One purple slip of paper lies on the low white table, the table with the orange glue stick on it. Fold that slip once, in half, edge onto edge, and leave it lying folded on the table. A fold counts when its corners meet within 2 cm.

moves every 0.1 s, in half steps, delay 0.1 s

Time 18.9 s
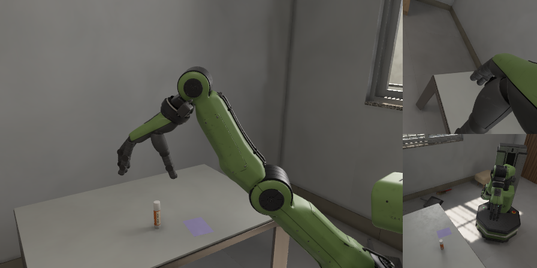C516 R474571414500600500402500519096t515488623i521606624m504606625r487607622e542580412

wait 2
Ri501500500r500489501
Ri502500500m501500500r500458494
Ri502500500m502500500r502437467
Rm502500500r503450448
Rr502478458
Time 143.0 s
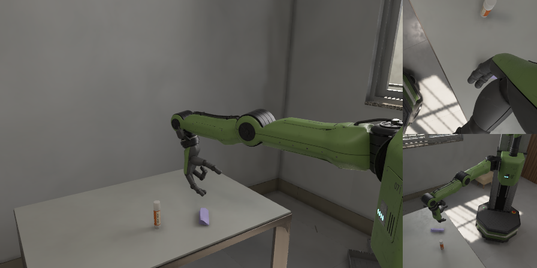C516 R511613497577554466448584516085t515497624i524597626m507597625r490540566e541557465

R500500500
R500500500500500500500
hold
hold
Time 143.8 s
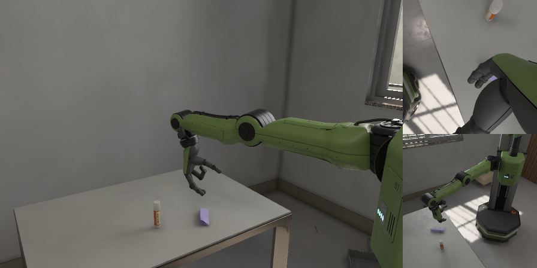C516 R511613497578554469447584513085t515497624i524597626m507597625r490540566e541558465

hold
hold
hold
hold
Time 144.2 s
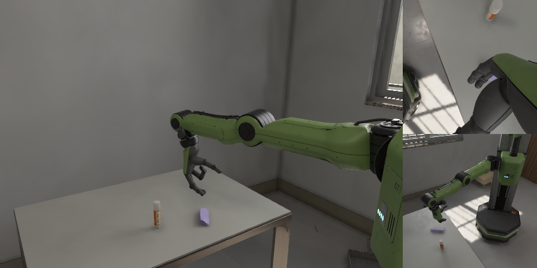C516 R511613497578554469447584513085t515497624i524597626m507597625r490540566e541558465

done
